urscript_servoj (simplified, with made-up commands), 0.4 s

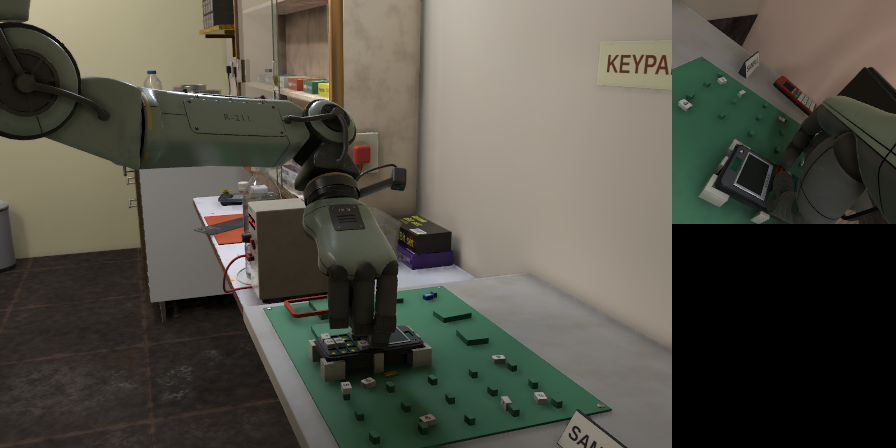R joints -30 6 78 -41 -99 109, 481 60 28, 2 -12 -99, 16 -98 12, 0, tips 22 41 129, 24 68 131, 8 54 78, -13 50 69. Torso joints 826. Base. Camera 397 -592 342, 7 96 -26, 100 -8 -1
servoj([-0.5169, 0.0993, 1.3616, -0.7165, -1.7338, 1.9105])
rq_move(254)
set_thumb([0.022, 0.041, 0.129])
set_index([0.024, 0.068, 0.131])
set_middle([0.008, 0.054, 0.078])
set_ring([-0.013, 0.050, 0.069])
set_torso([0.826])
set_base([0.000, 0.000, 0.0000])

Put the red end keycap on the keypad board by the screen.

rq_move(245)
set_thumb([0.022, 0.038, 0.129])
set_index([0.024, 0.072, 0.131])
set_middle([0.008, 0.053, 0.081])
set_ring([-0.013, 0.050, 0.071])
